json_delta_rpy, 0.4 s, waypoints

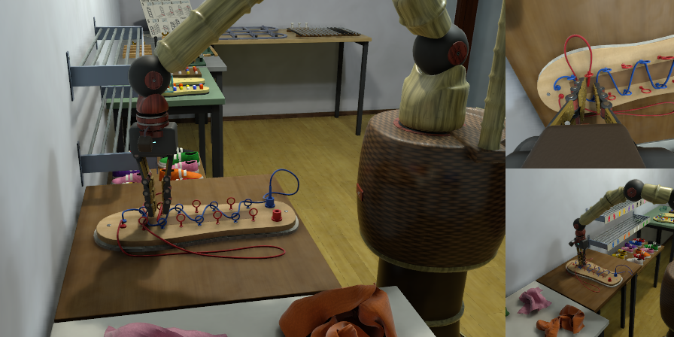R 705 230 60, -1 0 -100, -100 5 1, 16. Camera 576 1277 556, -6 -93 -37, -100 7 1

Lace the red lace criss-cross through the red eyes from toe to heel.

{"arm": {"position": {"x": 2.4, "y": 0.5, "z": -13.4}, "rotation": {"roll": -0.1, "pitch": -0.4, "yaw": -5.6}, "grip": 0.10}}
